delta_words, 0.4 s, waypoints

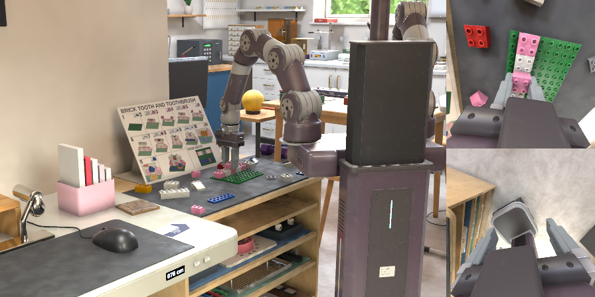R 613 464 2108, 0 100 -1, 99 0 -17, 94. L 24 550 2105, -1 100 -1, 79 0 -62, 31. Base. Camera 1319, 0 23 97, 100 0 0

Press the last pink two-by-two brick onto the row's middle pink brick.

R right 0 L down 1 tipaway 0 open 12 B500500500
